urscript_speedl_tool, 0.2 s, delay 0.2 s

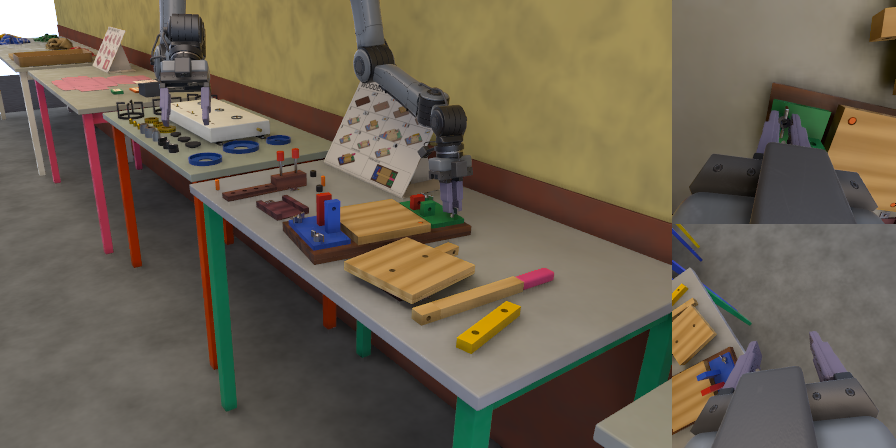R -309 273 1237, 7 77 -64, -100 1 -10, 70. L 283 525 1389, 9 98 -18, -90 0 -43, 17. Base. Camera 1407, 0 38 92, 100 0 0

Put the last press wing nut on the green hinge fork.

speedl(in_tool([0.000, 0.000, 0.000, 0.00, 0.00, 0.00]), a=5) # right
rq_move(65) # right
speedl(in_tool([0.006, -0.001, 0.000, 0.00, 0.00, 0.00]), a=5) # left
rq_move(131) # left
set_base([0.000, 0.000, 0.00])
